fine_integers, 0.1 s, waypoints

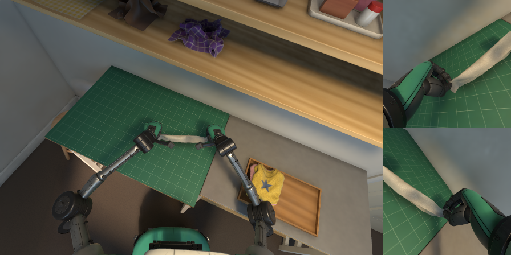R 624 -126 167, 13 1 -99, 98 11 13, 0, tips 15 46 121, 20 58 125, 4 55 124, -13 52 122, -27 54 109. L 626 130 150, 12 -3 -99, -99 12 -13, 0, tips 17 -46 122, 22 -57 125, 5 -53 124, -13 -50 121, -27 -52 110. Base. Camera 209 53 1007, 48 -9 -87, 2 -99 12
62356,-12550,16693,20277,22775,1451,0,1541,4564,12091,2016,5824,12454,392,5460,12391,-1264,5206,12178,-2727,5414,10928,62649,13029,14958,-20359,22917,-1596,0,1667,-4576,12219,2206,-5734,12541,468,-5282,12447,-1270,-4978,12143,-2742,-5180,10958,0,0,0

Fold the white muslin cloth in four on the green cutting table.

60337,-11588,20693,21068,21962,1508,0,1777,6056,11393,1977,4518,11952,387,5186,12230,-1265,5200,12180,-2731,5408,10929,62630,14029,18958,-20449,22840,-1594,0,1764,-6260,11376,2061,-4381,11996,484,-4891,12211,-1270,-4971,12144,-2742,-5175,10959,9,38,2
